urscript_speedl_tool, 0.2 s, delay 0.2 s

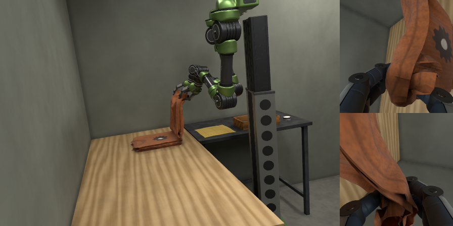R 4 315 2217, -88 45 12, -47 -88 -11, 1, tips 0 -13 146, 12 6 148, -12 6 148. L 42 316 2029, -82 47 32, 53 84 12, 0, tips 0 11 146, 12 -6 148, -12 -6 148. Base. Camera 646, -2 20 98, 99 12 0

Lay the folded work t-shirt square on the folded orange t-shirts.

speedl(in_tool([0.004, -0.020, 0.021, 0.04, 0.01, 0.01]), a=5) # right
rq_move(255) # right
set_thumb([0.000, 0.000, 0.000]) # right
set_index([0.000, 0.000, 0.000]) # right
set_middle([0.000, 0.000, 0.000]) # right
speedl(in_tool([-0.011, 0.023, 0.022, -0.06, -0.01, -0.02]), a=5) # left
rq_move(255) # left
set_thumb([0.000, 0.000, 0.000]) # left
set_index([0.000, 0.000, 0.000]) # left
set_middle([0.000, 0.000, 0.000]) # left
set_base([0.000, 0.000, 0.00])
